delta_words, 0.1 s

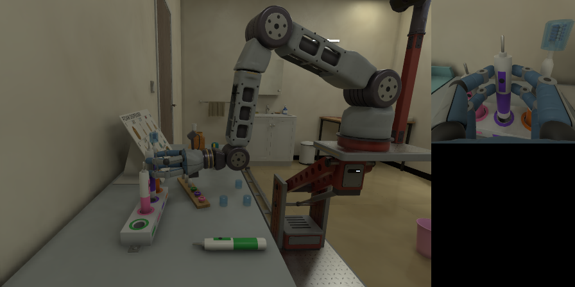R -182 202 635, -97 6 -22, -22 0 98, 23, tips 18 -19 146, 18 20 146, -18 19 146, -18 -19 146. Camera 347, 0 21 98, 100 -2 0

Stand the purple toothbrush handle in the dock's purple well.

R right 1 down 8 near 1 ccw 1 tipleft 1 close 14t500514494i500479492m500481492r500518493
